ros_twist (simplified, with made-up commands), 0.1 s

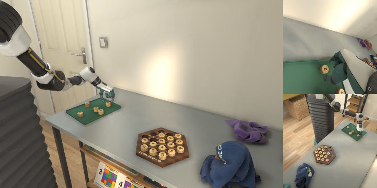R 572 -278 829, -1 0 -100, 36 -93 0, 29, tips 15 17 124, 15 77 126, 6 44 74, -10 40 66, -21 39 59. Base. Camera -492 -715 1359, 90 18 -40, 19 -98 -1

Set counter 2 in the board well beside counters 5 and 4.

twist: {linear: {x: 0.010, y: 0.008, z: -0.001}, angular: {x: 0.00, y: 0.00, z: 0.00}}
gripper: {position: 0.029}
thumb: {thumb_x: 0.000, thumb_y: 0.000, thumb_z: 0.000}
index: {index_x: 0.000, index_y: 0.000, index_z: 0.000}
middle: {middle_x: 0.000, middle_y: 0.000, middle_z: 0.000}
ring: {ring_x: 0.000, ring_y: 0.000, ring_z: 0.000}
little: {little_x: 0.000, little_y: 0.000, little_z: 0.000}
cmd_vel: {linear: {x: 0.000, y: 0.000}, angular: {z: 0.00}}
